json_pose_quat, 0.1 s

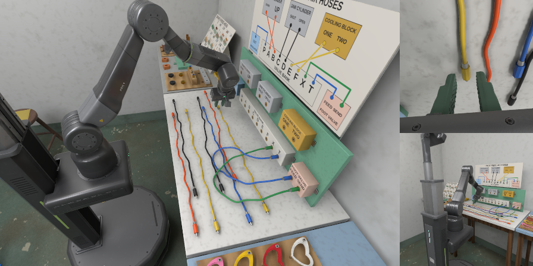R 659 157 839, 6 43 -90, -99 12 0, 25. Base. Camera 278 -635 1439, 24 70 -68, 94 -33 0
{"arm": {"position": [0.659, 0.157, 0.839], "rotation": [0.166, -0.646, 0.731, 0.144], "gripper": 0.025}, "base": [0.000, 0.000, 0.000]}

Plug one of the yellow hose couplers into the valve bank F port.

{"arm": {"position": [0.661, 0.163, 0.827], "rotation": [0.166, -0.646, 0.731, 0.145]}}
